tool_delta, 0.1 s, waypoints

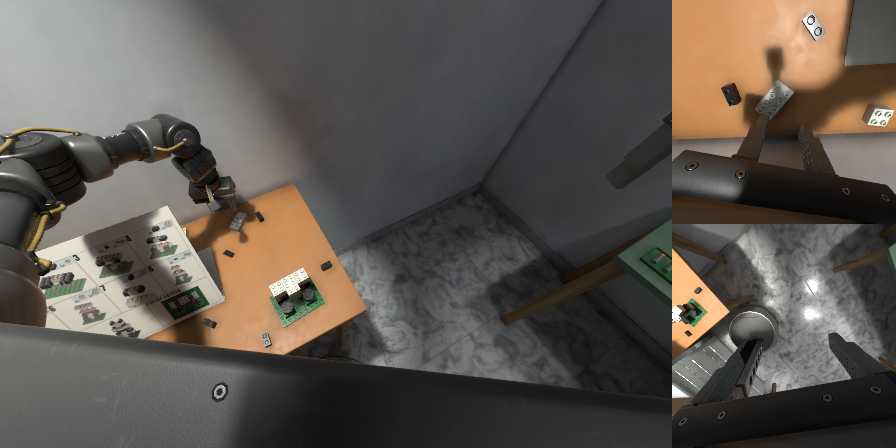R 381 216 213, 0 100 0, 100 0 8, 110. L -343 655 491, -2 100 9, -98 0 -19, 40. Camera 738, 0 83 55, 100 0 0

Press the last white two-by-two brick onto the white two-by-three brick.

R499500500 L519624516498495484500
